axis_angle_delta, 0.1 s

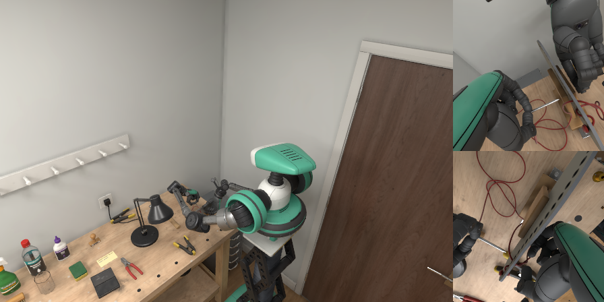R 420 98 150, 18 91 -37, -1 -38 -93, 7, tips 17 31 107, 18 62 108, 7 44 74, -10 41 66, -21 40 59. L 511 87 148, -18 -9 -98, -3 100 -8, 0, tips 16 -39 106, 19 -51 109, 7 -45 63, -10 -43 56, -22 -42 51. Base. Camera -566 968 1406, 58 -62 -52, -72 -70 3

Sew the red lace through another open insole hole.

right position: 0.0 0.0 0.0; gripper: 0.7; thumb: 0.1 0.0 0.0; index: 0.0 0.1 0.0; middle: 0.0 0.0 0.0; ring: 0.0 0.0 -0.1; little: 0.0 0.0 0.0
left position: -1.2 0.0 0.1; rotation: -0.06 -0.74 0.67 1.0; thumb: 0.4 -1.7 -1.1; index: 0.4 1.6 -1.2; middle: 0.0 0.0 0.1; ring: 0.0 0.0 0.1; little: 0.0 0.0 0.0
base: 0.0 0.0 0.0
